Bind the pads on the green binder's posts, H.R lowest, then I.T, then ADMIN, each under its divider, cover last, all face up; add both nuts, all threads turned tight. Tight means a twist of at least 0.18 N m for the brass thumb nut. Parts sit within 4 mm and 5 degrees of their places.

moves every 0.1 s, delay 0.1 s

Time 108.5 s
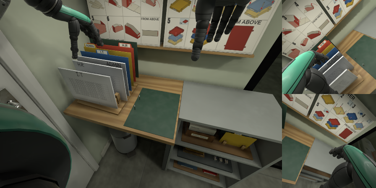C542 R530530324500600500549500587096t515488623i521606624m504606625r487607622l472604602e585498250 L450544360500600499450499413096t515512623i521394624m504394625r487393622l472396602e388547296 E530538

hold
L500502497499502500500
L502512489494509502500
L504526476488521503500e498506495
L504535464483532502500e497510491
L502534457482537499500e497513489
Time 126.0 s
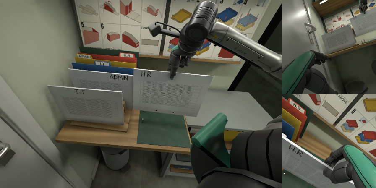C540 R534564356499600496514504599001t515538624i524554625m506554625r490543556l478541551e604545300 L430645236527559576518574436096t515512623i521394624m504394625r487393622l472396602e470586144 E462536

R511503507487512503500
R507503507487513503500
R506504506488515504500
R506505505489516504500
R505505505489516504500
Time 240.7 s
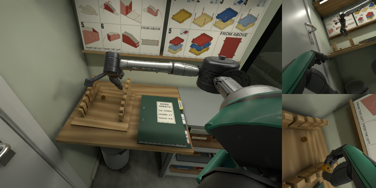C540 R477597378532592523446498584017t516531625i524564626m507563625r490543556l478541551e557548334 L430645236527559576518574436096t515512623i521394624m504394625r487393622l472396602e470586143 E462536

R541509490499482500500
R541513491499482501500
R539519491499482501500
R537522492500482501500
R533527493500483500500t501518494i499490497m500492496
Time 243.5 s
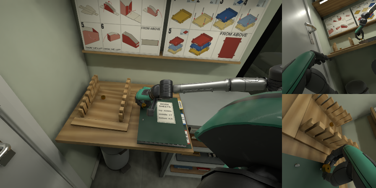C540 R508621370514594532412497548017t515531625i523564626m506562625r490543556l478541551e594541314 L430645236527559576518574436096t515512623i521394624m504394625r487393622l472396602e470586143 E462536

R500498500t502518494i499491497m500492496
Rt502517495
Rt502518494
Ri498490497
R500500500499500500500
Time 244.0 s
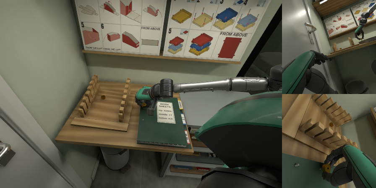C540 R508620370514594531412497548017t516531625i524564626m506562625r490543556l478541551e594541314 L430645236527559576518574436096t515512623i521394624m504394625r487393622l472396602e470586143 E462536

R500501500
R499502500
R500503500
R500503500
hold
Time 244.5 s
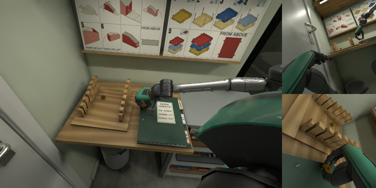C540 R508621370514594531412498548017t516531625i523564626m506562625r490543556l478541551e594541314 L430645236527559576518574436096t515512623i521394624m504394625r487393622l472396602e470586143 E462536

hold
hold
R500501500499500500500
R500503500
R500504501498500500500
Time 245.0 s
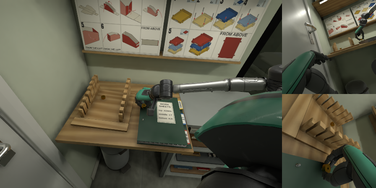C540 R508622371514594530412498548017t516531625i523564626m506562625r490543556l478541551e593542315 L430645236527559576518574436096t515512623i521394624m504394625r487393622l472396602e470586143 E462536

R500504500498503499500
R499502500499520499500t500518494m500492497
R498500501500539500500t501519494
R497500502500552501500t502521493i499489497m500490496
R497500503500557500500t503523492i499488496m500488495
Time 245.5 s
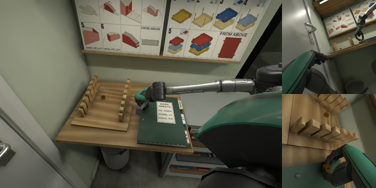C540 R507623371525595518442500581017t514531624i523564626m506563625r490543556l478541551e587546320 L430645236527559576518574436096t515512623i521394624m504394625r487393622l472396602e470586144 E462536

R498500503500560500500t503524491i498487496e452523527
R498500503500560499500
R499500503500560499500
R499500502500560499500t504524491
R500500502500560499500e452509512
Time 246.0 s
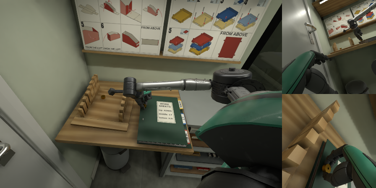C540 R507623371530595490531500595017t514531624i523563626m507563625r490543556l478541551e568555329 L431645236527559576518574436096t515512623i521394624m504394625r487393622l472396602e470585143 E462536

R500500501499560499500e454495512
R501500501499560499500e459486510
R501500501499560500500e464484508
R501500500499559500500e470484505
R501500500499559500500e476485504
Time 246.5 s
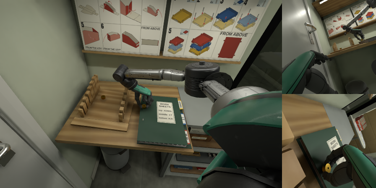C540 R507623371504595468599499510017t515532624i523564626m507563625r490543556l478541551e544552335 L430645236527559576518574436096t515512623i521394624m504394625r487393622l472396602e470586143 E462536

R501500499500560500500e485489502
R501500499500560500500
R502500499500560501500
R502500498499560501500t503522492
R502500498499559501500t502522493e542500496
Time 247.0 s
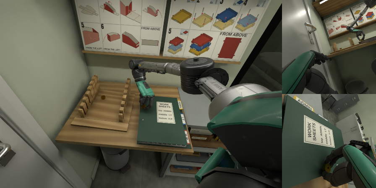C540 R507623372475595481558500419017t516532624i523564626m507563625r490543556l478541551e546551335 L430645236527559576518574436096t515512623i521394624m504394625r487393622l472396602e470586144 E462536

R502500497500559501500t502523492
R501500497500559501500
R501500497499559501500
R500500497499559501500
R499500497500560500500
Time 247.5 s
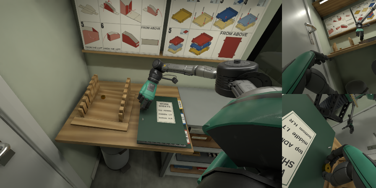C540 R508623371471595513459500409017t516531624i523564626m507562625r490543556l478541551e575548328 L430645236527559576518574436096t515512623i521394624m504394625r487393622l472396602e470585143 E462536

R498500496500559500500
R498501497500557500500
R498501498500549501500
R499500498500538501500
R499501499500530500500
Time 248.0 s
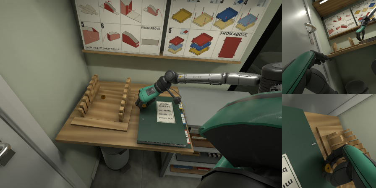C540 R508623371491595530404500471017t515531625i523564626m507562625r490543556l478541551e591542317 L431645236527559576518574436096t515512623i521394624m504394625r487393622l472396602e470585143 E462536

R499501499500528500500
R499501499501524500500t502516495i499492497m499492497
R499500500501515500500t501504499i500498499m500498499
R500500500500504500500t500499500i500501500m500501500
R501500501498491499500t500499500i500502500m500501500
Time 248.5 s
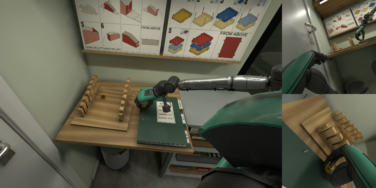C540 R508623371502595532400499508019t515530625i524564625m506563625r490543556l478541551e594541314 L431645236527559576518574436096t515512623i521394624m504394625r487393622l472396602e470585143 E462536

R502500501497480499500t500499500i500502500m500502500
R501500501496475500500t500498500i500502500m500502500
R500500501496474500500t500493500i500506500m500507500r500499502l500499501
R500500501495465499500t501491500i500508500m500510500r500496504l501497503
R500499502495454498500i500505500m500507500r500499505l501498505
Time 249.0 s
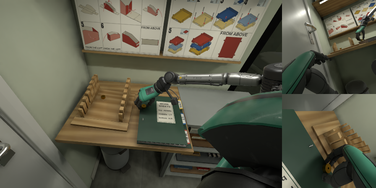C540 R508623371493596526404500472030t514525625i524570626m506569625r490542557l478541552e592542316 L431645235527559576518574436096t515512623i521394624m504394625r487393622l472396602e470585143 E462536

R499498503494446497500t500497500m500502500r500499503l500499503e455513530
R499499503495445495500r500501504l500500502
R498499502496444493500l500500502
R499501501497445491500r500501503
R499500501499445491500r500500502l501500502
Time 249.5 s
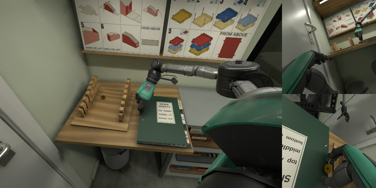C540 R507624371486599503475499403038t515520625i524574626m506573625r490542563l478539557e563550332 L430645236527559576518574436096t515512623i521394624m504394625r487393622l472396602e470586143 E462536

R499500501501445491500
R499500500503445491500r500499501l500500502
R499500500504445491500r500499501
R500500500504444494500l500500501e485489503
R501500501503446497500
